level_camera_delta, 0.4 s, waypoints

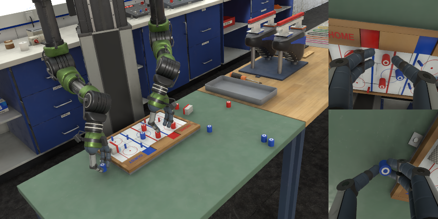R -291 658 886, 3 100 6, 33 -7 94, 10, tips 0 -14 145, 12 15 147, -12 13 147. L -73 617 1061, 2 100 6, -71 5 -70, 31, tips 0 24 145, 12 -24 147, -12 -24 147. Base. Camera 693, -5 46 89, 99 10 0

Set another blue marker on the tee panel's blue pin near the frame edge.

R501453575500527501490t500513495i500489496m500490496 L670502474500462498501t500500500i500499500m500500500 B500500500
